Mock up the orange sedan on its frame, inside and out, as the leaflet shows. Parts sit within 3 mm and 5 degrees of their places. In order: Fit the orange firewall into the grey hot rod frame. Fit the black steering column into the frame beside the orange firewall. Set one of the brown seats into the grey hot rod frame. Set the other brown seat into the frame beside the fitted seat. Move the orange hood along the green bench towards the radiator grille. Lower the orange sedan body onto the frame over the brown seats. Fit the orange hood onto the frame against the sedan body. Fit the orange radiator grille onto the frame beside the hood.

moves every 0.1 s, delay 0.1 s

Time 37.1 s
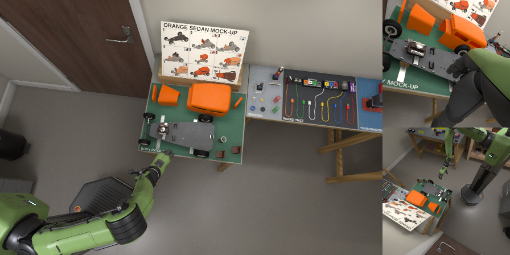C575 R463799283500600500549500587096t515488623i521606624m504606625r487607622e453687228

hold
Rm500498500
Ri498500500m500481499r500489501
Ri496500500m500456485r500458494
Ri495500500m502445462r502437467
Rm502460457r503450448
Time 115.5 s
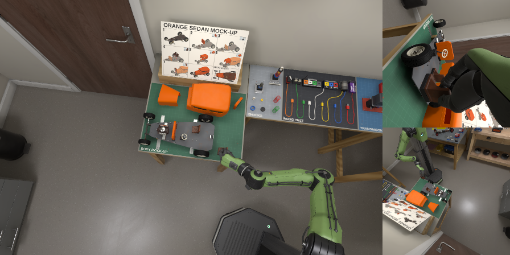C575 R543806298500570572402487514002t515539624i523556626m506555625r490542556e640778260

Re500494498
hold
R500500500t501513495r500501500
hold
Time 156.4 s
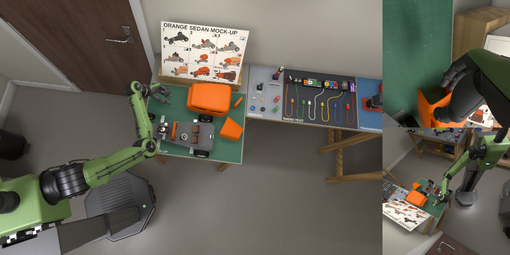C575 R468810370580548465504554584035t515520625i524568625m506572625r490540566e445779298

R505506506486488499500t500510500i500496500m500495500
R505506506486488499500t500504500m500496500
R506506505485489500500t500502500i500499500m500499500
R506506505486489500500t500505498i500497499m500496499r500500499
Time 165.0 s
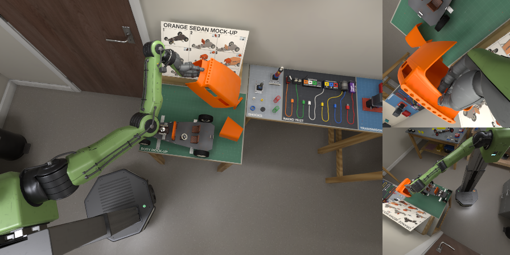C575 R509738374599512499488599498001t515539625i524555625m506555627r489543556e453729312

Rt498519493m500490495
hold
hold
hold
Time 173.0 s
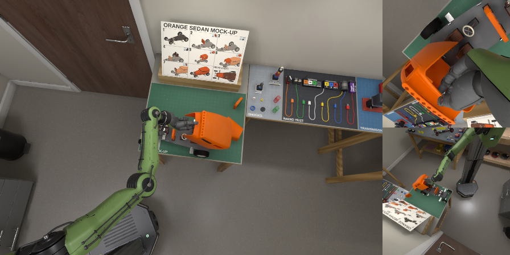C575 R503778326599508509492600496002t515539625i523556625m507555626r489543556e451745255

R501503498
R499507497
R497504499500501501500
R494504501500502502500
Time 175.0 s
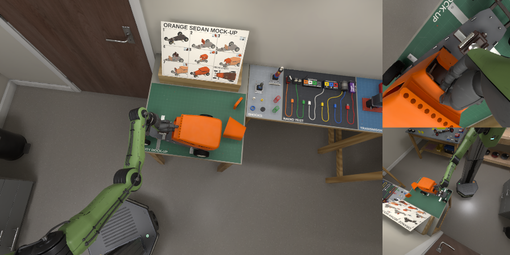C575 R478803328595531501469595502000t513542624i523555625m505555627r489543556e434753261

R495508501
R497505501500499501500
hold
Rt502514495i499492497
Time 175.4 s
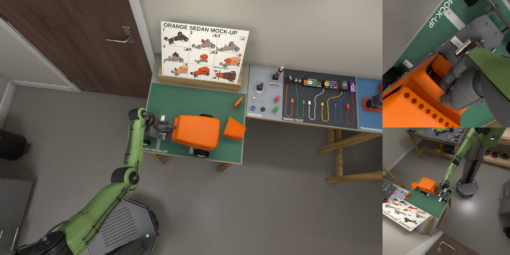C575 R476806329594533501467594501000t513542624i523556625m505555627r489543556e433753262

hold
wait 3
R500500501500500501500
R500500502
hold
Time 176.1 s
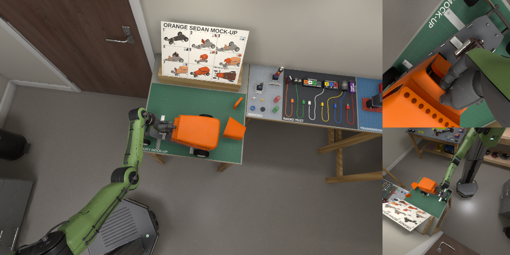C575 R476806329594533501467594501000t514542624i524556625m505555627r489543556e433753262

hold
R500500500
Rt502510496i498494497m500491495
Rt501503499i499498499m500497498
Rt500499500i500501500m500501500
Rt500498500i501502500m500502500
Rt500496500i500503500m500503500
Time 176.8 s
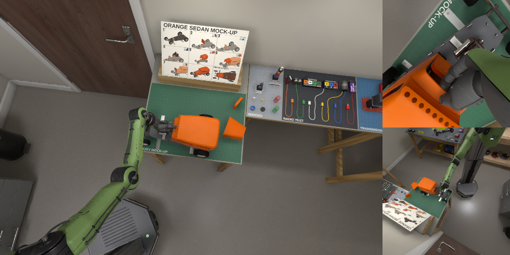C575 R476806329594533501467594501001t514542624i524558625m505557627r489543556e433752262

Rt500495500i500503500m499503499
Rt501493501i500505500m500504499r500498504
Rt501495500i500504500m501503498r501497506
Rt501497500i499503500m501501498r501498507
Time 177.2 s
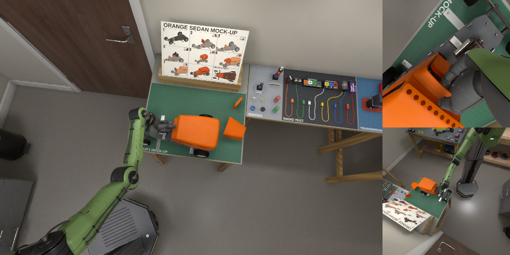C575 R476806329594534501466594501013t514535624i524563625m505563626r490541559e433752262

Rt501498500i499500500m501499499r500499506
Rt500497501i500497500m501498500r500500504
R499499500t501502500i500498500m500499500
R498500500t501507498i500496499m500497499r500500499
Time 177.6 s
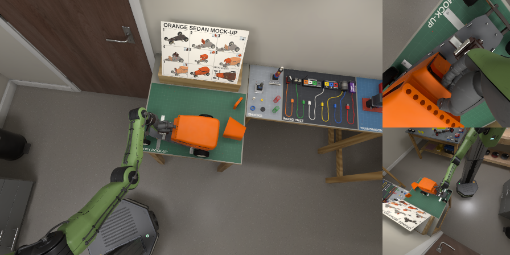C575 R476806329594534501466594501013t515534624i524562626m506562625r490540565e432752262

R497500500t501510497i499496498m500495498r500500497
R497501500t500496501i500499500m500499500r500500501
R497503500i500500501
R498505500500499501500
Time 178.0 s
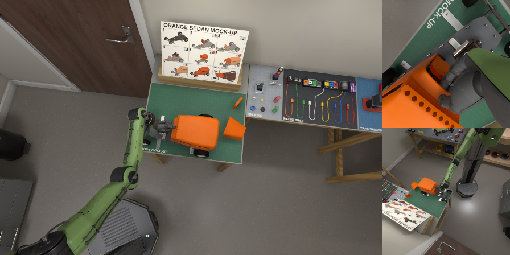C575 R475807329594534501466594501010t516536624i523561625m506561625r490540565e432753262

R497506500
R495505501501499501500
R494504500m500499500
R493502500
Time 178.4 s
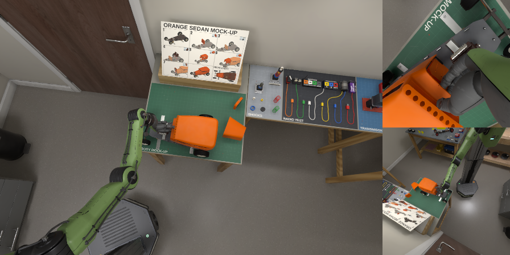C575 R474809330594535503465594501013t515533625i523561626m506562626r490541566e431753262

R492500501500499501500i500499499m500498499
R491499501
R490498501
R490497501500500501500m500501500
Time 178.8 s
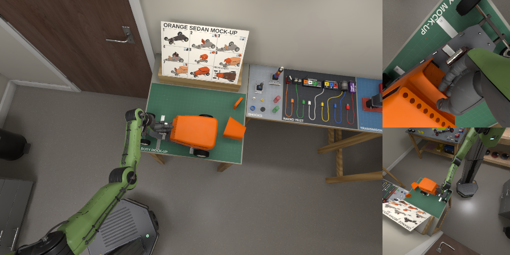C575 R470809330593536504464593501012t515533625i523560625m506560625r490541566e430755262

R490496501
R490495501
R494497501500499500500
hold
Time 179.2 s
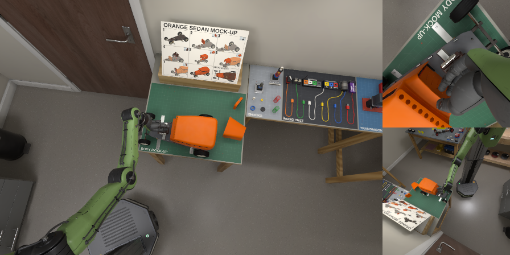C575 R466808331593537504463593501013t515533625i523560625m506561625r490541566e429755262

R500500500500500500500
hold
R499498500
R493493501
R489488505502500501500
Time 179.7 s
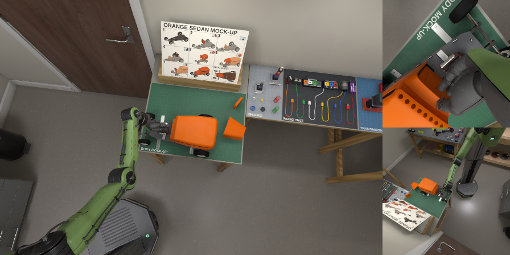C575 R465806331593537504463593501013t515533625i523560625m506561625r490541566e429755262

R492488516508501501500
R499491526514501502500
R504495528517501502500
R506498526517501502500
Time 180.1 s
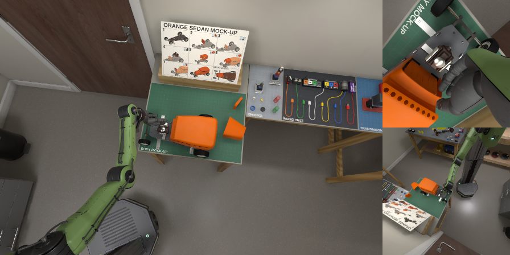C575 R464803339592538509461591514013t515533625i523560625m506561625r490541566e428754263

R506498524517502502500
R506499522518502502500
R505500522518501503500
R506501521517500503500
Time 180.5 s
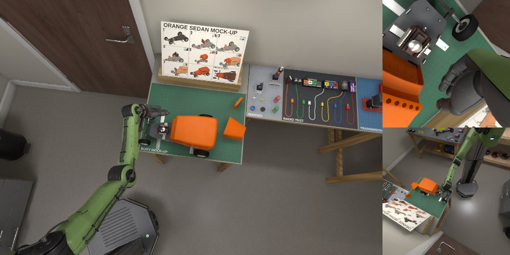C575 R467802349591538516459583538013t515533625i523560625m506561625r490541566e430752264

R506500522517500504500
R506501522517500504500
R507500525517499505500
R508500526516499505500
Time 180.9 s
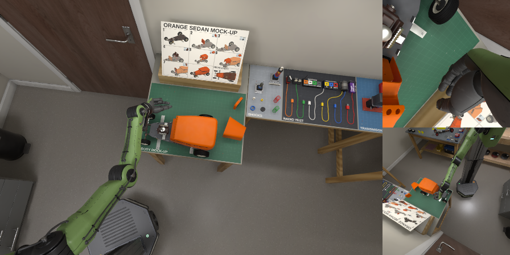C575 R469802359589538525455568557013t515533625i523560625m506561625r490541566e431751264

R506500522512499505500
R503500516508499503500
R501500509504499502500
hold
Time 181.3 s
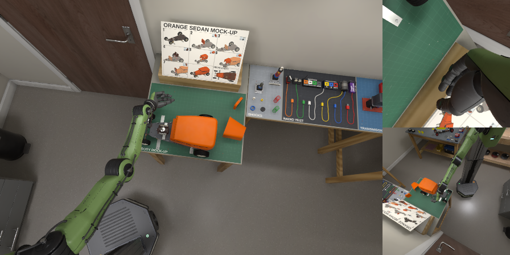C575 R472802367586539532450556567013t515533625i523560625m506561625r490541566e428746270

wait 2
Ri500501500
Rt499495501i501507502m500502501r500499501
Rt499482503i500520504m500514503r500498513
Rt500469501i499535501m499526503r499510539
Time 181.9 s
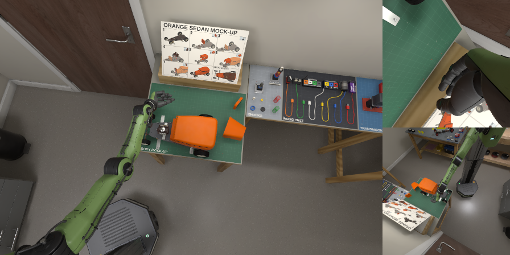C575 R472802368586539533450555567015t515532625i524562626m506561625r490540566e428745271

Rt501465498i498535497m498536500r497547553
Rt501473496i497524496r498564539
Rt500484496i498511497r499547515
Rm499509498r500520500
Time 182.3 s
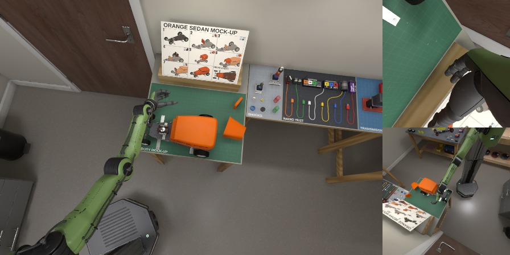C575 R472802368586539532450555567095t515492624i522604625m505599627r488591624e428745271

Rr500511498
Rt500499500
B500500501
B500500505
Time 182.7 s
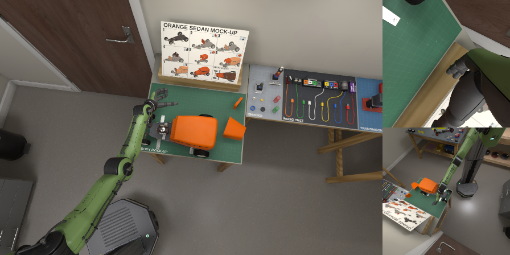C575 R472802368586539532450555567096t515488623i521604625m504606625r488606622e428745271

B500500513
B500500522
R498499500 B500500531
B500500538
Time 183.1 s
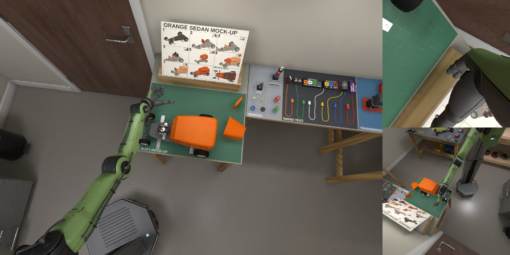C575 R465803371585539535448555565096t515488623i521604625m504606625r488607622e424745273

R498500500 B500500545
B500500552
B500500559
R499499500 B500500564
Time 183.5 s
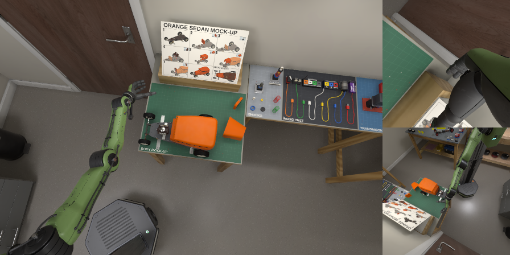C575 R438803382580539546439555558096t515488623i521604625m504606625r488607622e410745279

B500500569
B500500574
R499500500 B500500577
B500500580
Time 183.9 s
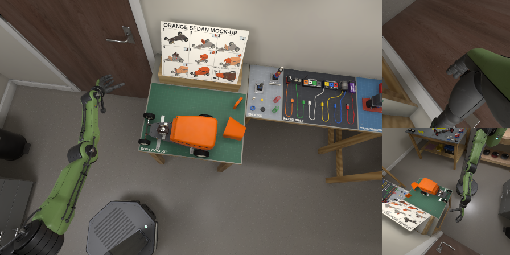C575 R387802393567539563428555542096t515488623i521604625m504606625r488607622e381745287

B500500582
R499499499 B500500584
B500500585
B500500584
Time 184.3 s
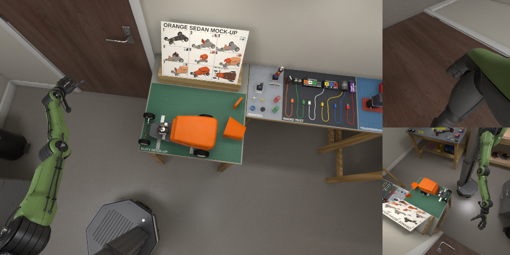C575 R339802392552539576420555525096t515488623i521604625m504606625r488607622e359745287

B500500583
B500500580
B500500578
B500500574
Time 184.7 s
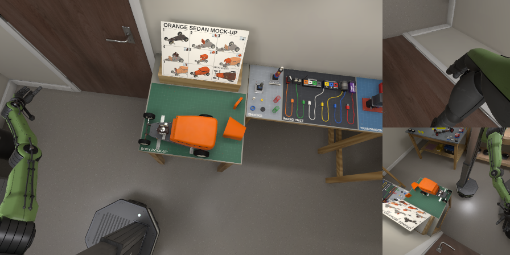C575 R280802375529539587417555503096t515488623i521604625m504606625r488607622e325745279

R500500500 B500500570
B500500564
B500500558
R501500500 B500500552
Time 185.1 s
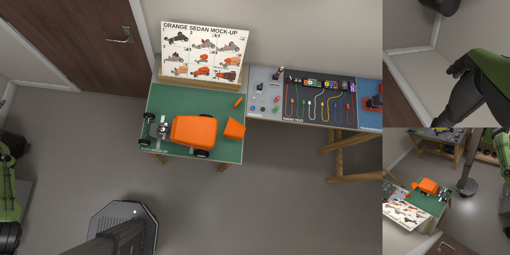C575 R244802356512539591417555488096t515488623i521604625m504606625r488607622e309745271

B500500545
B500500537
R501500501 B500500530
B500500522
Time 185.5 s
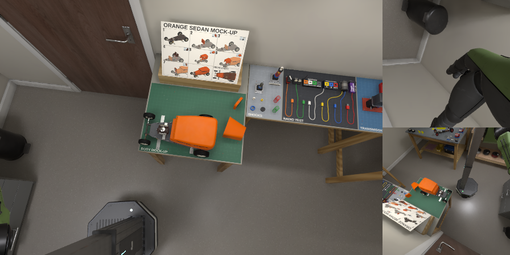C575 R218802336499539592420555476096t515488623i521604625m504606625r488607622e294745261

B500500514
R501499501
B497500500
B493500499
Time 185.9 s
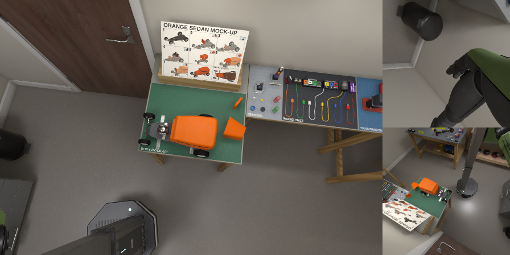C575 R213802331496539592421555473096t515488623i521604625m504606625r488607622e292745259

B487500499
B482500499
B476500499
B471500499
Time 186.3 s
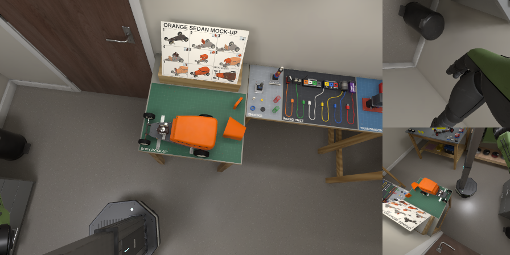C575 R219802332496539592421555473096t515488623i521604625m504606625r488607622e300745260

B467500499
B462500498
B457500498
B453500498
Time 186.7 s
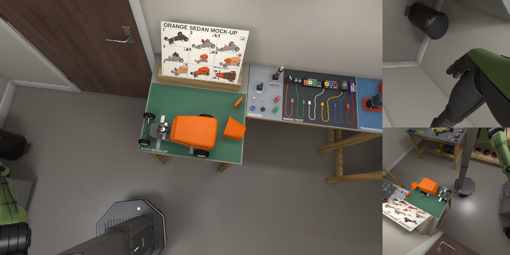C575 R235803334496539592421555473096t515488623i521604625m504606625r488607622e316745262

B449500498
B445500498
B442500497
B439500497
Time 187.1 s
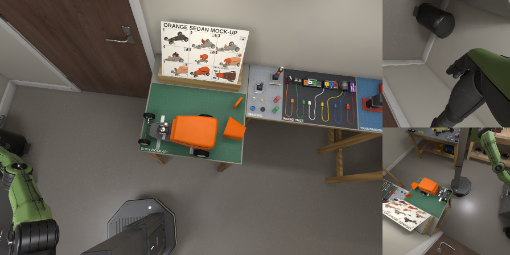C575 R255802337497539592421555474096t515488623i521604625m504606625r488607622e333745264

B436501497
B433501497
B430500499
B428500500
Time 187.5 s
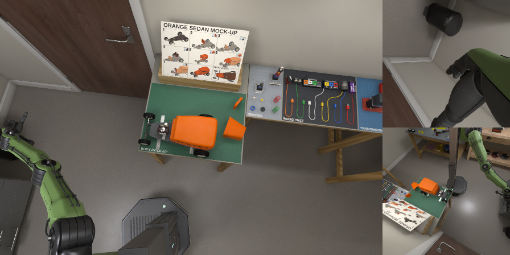C575 R288802341498539592421555475096t515488623i521604625m504606625r488607622e369745268

B426500498
B426500496
B425500497
R500500500 B424501496
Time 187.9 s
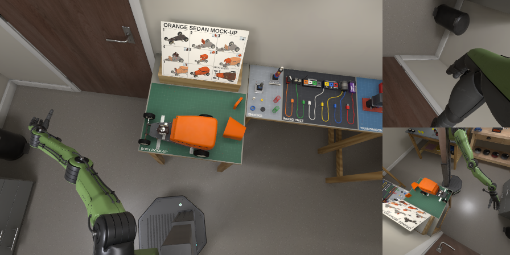C575 R316802344498539592420555475096t515488623i521604625m504606625r488607622e393745270

B424501496
B424500498
B425500500
B427500498
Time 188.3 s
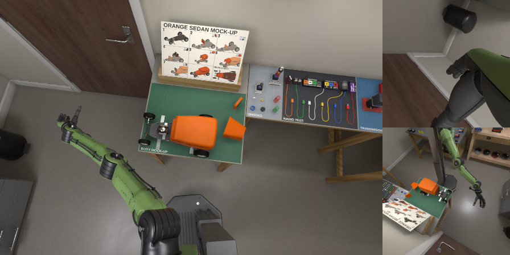C575 R350802348499539592420555476096t515488623i521604625m504606625r488607622e426745273

B428500497
B429500497
B431500497
B434500497
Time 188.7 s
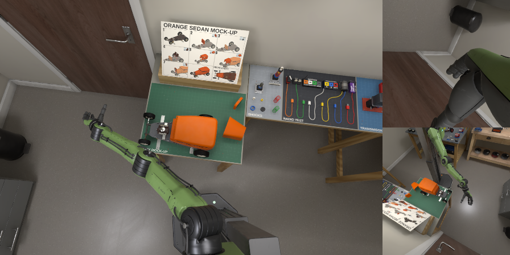C575 R382802351500539592420555476096t515488623i521604625m504606625r488607622e458745276

B438500497
B441501497
B444501497
B447500499
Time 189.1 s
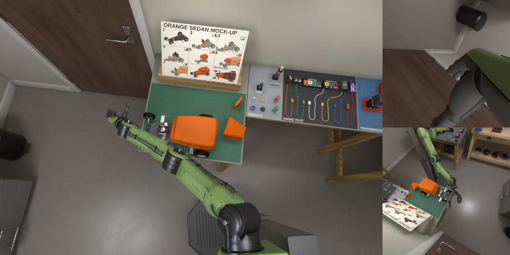C575 R415802355501539592420555477096t515488623i521604625m504606625r488607622e492745279

B451500500
B455500499
B460500498
B465500499
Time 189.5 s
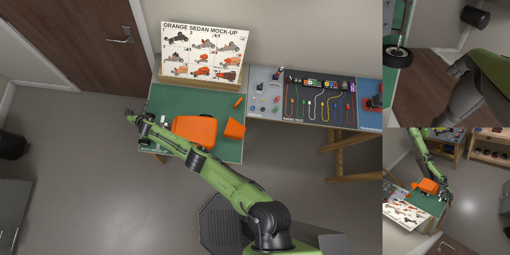C575 R436802356501539592420555478096t515488623i521604625m504606625r488607622e512745280

B470500499
B475500499
B480500499
B485500499
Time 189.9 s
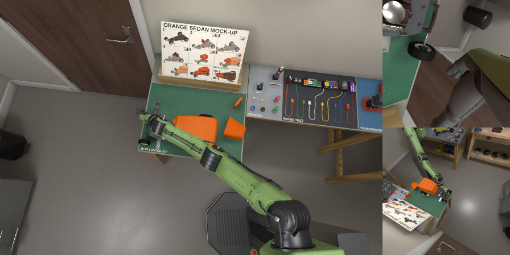C575 R448802357501539592420555478096t515488623i521604625m504606625r488607622e522745280

B490500499
hold
hold
hold
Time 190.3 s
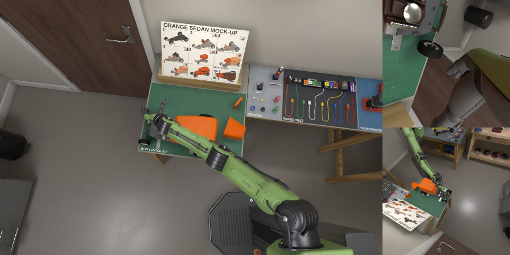C575 R453802357501539592419555478096t515488623i521604625m504606625r488607622e526745281

hold
hold
hold
R511495509503502504500
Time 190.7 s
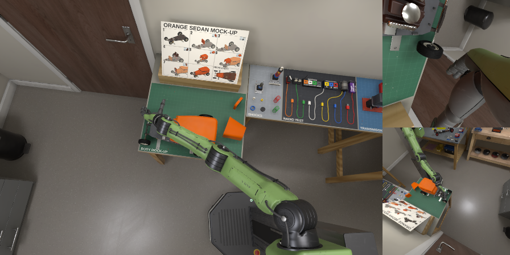C575 R452802357501539592420555478096t515488623i521604625m504606625r488607622e526745281

R521490518505503508500
R528482525507502513500
R529474528508499516500
R526471525507495517500
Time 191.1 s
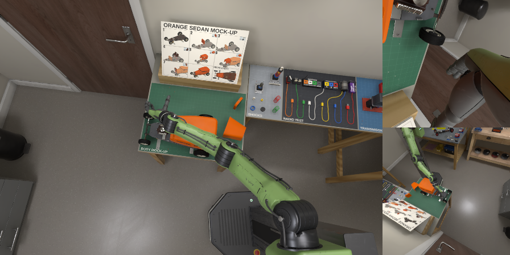C575 R459798364500533594413547484096t515488623i521604625m504606625r488607622e539750287

R522473521505492516500
R519479515503488513500
R518486511501485509500
R519493506500483506500
